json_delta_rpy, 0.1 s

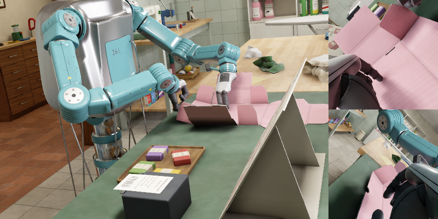R 375 -56 60, 2 34 -94, 7 94 34, 15, tips 19 26 106, 17 68 108, 6 43 74. L 507 21 15, 1 -1 -100, -10 99 -1, 63, tips 14 8 124, 15 -97 125, 6 -43 73. Base. Camera 933 -1423 501, -40 87 -29, 92 38 -13

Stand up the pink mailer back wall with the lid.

{"right": {"position": {"x": 10.0, "y": 0.1, "z": 6.0}, "grip": 0.15}, "left": {"grip": 0.62}}
